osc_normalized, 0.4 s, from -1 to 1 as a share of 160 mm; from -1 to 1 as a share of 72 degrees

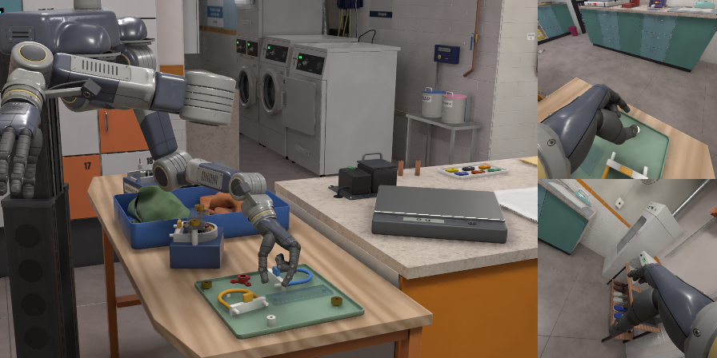R 83 -629 424, 0 -34 -94, 14 -93 34, 96, tips 15 -12 123, 21 106 124, 4 106 125, -13 107 122, -28 104 102. L 460 -208 105, -18 -53 -83, -95 32 1, 17, tips 15 -25 124, 15 -70 126, 7 -44 74, -10 -40 66, -22 -39 59. Base. Camera 451 -1596 699, 0 97 -26, 100 1 1

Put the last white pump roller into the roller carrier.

[0.000, 0.000, 0.000, 0.000, 0.000, 0.000, -1.00, 0.000, 0.000, 0.000, 0.000, 0.000, 0.000, 0.000, 0.000, 0.000, 0.000, 0.000, 0.000, 0.000, 0.000, 0.000, -0.037, -0.086, -0.265, -0.004, 0.000, -0.010, 0.64, 0.000, 0.000, 0.000, 0.000, 0.000, 0.000, 0.000, 0.000, 0.000, 0.000, 0.000, 0.000, 0.000, 0.000, 0.000, 0.000, 0.000, 0.000]
